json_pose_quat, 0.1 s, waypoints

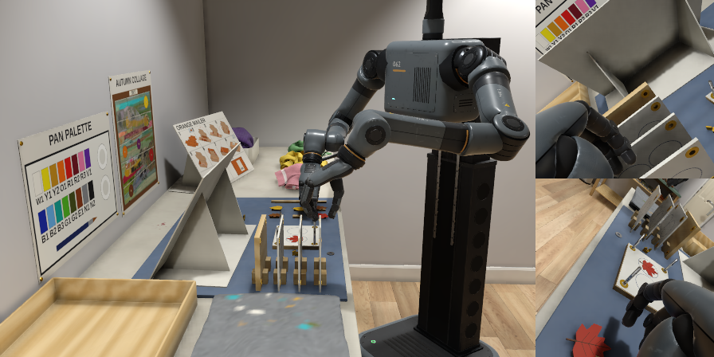R 430 -95 49, 1 0 -100, 68 73 0, 33, tips 17 13 110, 27 80 112, 6 44 75, -13 40 67. L 646 287 174, 0 -1 -100, -84 54 0, 22, tips 17 -27 124, 25 -66 125, 6 -66 125, -14 -66 121. Base. Camera 1276 1237 557, -44 -86 -26, -89 46 -2
{"right": {"position": [0.430, -0.095, 0.049], "rotation": [0.005, 0.367, 0.930, 0.000], "gripper": 0.033, "thumb": [0.017, 0.013, 0.110], "index": [0.027, 0.080, 0.112], "middle": [0.006, 0.044, 0.075], "ring": [-0.013, 0.040, 0.067]}, "left": {"position": [0.646, 0.287, 0.174], "rotation": [0.003, 0.482, -0.876, 0.003], "gripper": 0.022, "thumb": [0.017, -0.027, 0.124], "index": [0.025, -0.066, 0.125], "middle": [0.006, -0.066, 0.125], "ring": [-0.014, -0.066, 0.121]}, "base": [0.000, 0.000, 0.000]}

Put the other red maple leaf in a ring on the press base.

{"right": {"position": [0.427, -0.098, 0.046], "rotation": [0.005, 0.365, 0.931, -0.002], "ring": [-0.013, 0.040, 0.066]}, "left": {"position": [0.647, 0.288, 0.174], "rotation": [0.007, 0.482, -0.876, 0.003], "ring": [-0.015, -0.066, 0.121]}}
